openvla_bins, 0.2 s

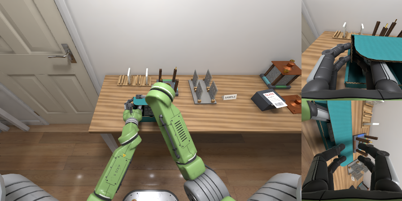R 31 -17 678, 1 -3 100, 0 -100 -3, 31, tips 18 -23 146, 18 23 146, -18 24 147, -18 -23 147. L -92 14 763, -3 -58 81, 100 -5 0, 0, tips 18 6 146, 18 -8 146, -18 -7 146, -18 6 146. Base. Head 0 52. Camera 1550, 0 -62 -78

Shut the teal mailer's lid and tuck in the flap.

128 130 133 128 128 128 62 128 128 128 128 128 128 128 128 128 128 128 128 128 128 128 128 128 128 0 128 128 128 128 128 128 128 128 128 128 128 128 128 128 128 128 128
